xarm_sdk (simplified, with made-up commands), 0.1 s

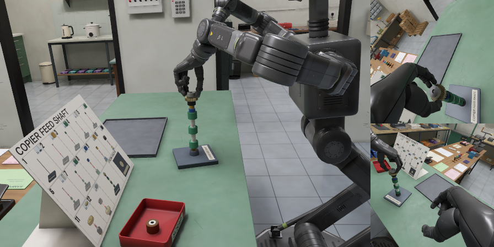R 376 -194 337, -17 39 -91, 92 40 0, 26, tips 15 18 124, 15 75 125, 6 44 74, -10 40 66, -21 39 59. L 450 130 244, 0 0 -100, -81 59 0, 35, tips 15 -22 124, 23 -72 126, 7 -72 126, -10 -40 66, -22 -39 60. Base. Camera 364 1199 540, 10 -93 -35, -99 -8 -6
right.set_servo_cartesian([376.3, -193.7, 336.8, -179.9, -25.0, 113.3])
right.set_gripper_position(230)
right.move_thumb(15.5, 18.3, 124.2)
right.move_index(15.2, 74.9, 125.2)
right.move_middle(6.3, 43.5, 74.0)
right.move_ring(-9.6, 40.4, 65.6)
right.move_little(-21.3, 39.4, 59.5)
left.set_servo_cartesian([449.9, 130.1, 243.9, 179.7, 0.0, -126.3])
left.set_gripper_position(311)
left.move_thumb(15.3, -22.0, 124.4)
left.move_index(23.5, -72.4, 125.8)
left.move_middle(6.6, -71.9, 125.9)
left.move_ring(-10.1, -40.0, 65.8)
left.move_little(-21.6, -38.7, 59.6)
base.move(0.0, 0.0, 0.0)

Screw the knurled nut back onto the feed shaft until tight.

right.set_servo_cartesian([376.5, -193.6, 336.9, -179.9, -25.0, 113.3])
right.set_gripper_position(233)
right.move_thumb(15.6, 18.4, 124.3)
right.move_index(15.2, 74.6, 125.2)
right.move_middle(6.3, 43.6, 74.1)
right.move_ring(-9.7, 40.2, 65.4)
right.move_little(-21.3, 39.6, 59.5)
left.set_servo_cartesian([449.8, 128.4, 243.9, 179.7, 0.0, -99.0])
left.set_gripper_position(312)
left.move_thumb(15.1, -21.9, 124.4)
left.move_middle(6.5, -72.0, 125.8)
left.move_ring(-10.1, -40.0, 65.7)
left.move_little(-21.4, -38.7, 59.6)
base.move(0.0, 0.1, 0.0)
